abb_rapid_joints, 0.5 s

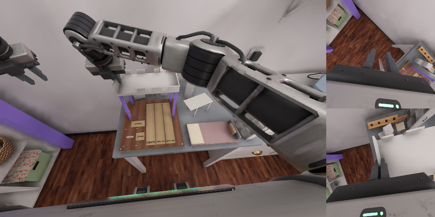R joints 85 -17 -80 57 -120 92 72, 499 150 244, 35 -1 -94, 0 -100 1, 4. L joints 87 72 -77 98 -106 89 54, 485 433 281, 29 17 -94, 50 -87 0, 29. Torso joints 454. Base. Head -5 53. Camera 114 -7 538, 60 -5 -80, -9 -100 0
T_ROB_R: MoveAbsJ [85.0,-17.2,-79.7,57.5,-120.0,92.1,71.9], vmax, fine, tool0;
T_ROB_R: g_MoveTo 3.7;
T_ROB_L: MoveAbsJ [86.8,72.2,-76.8,97.6,-106.0,88.7,53.9], vmax, fine, tool0;
T_ROB_L: g_MoveTo 29.3;
Set_torso [453.5];
Set_base [0.0,0.0,0.0];
Set_head [-5.1,53.1];

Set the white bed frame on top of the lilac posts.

T_ROB_R: MoveAbsJ [84.9,-17.1,-79.8,57.7,-120.1,92.1,72.1], vmax, fine, tool0;
T_ROB_R: g_MoveTo 33.7;
Set_base [0.0,-0.1,0.0];
Set_head [-4.9,53.0];
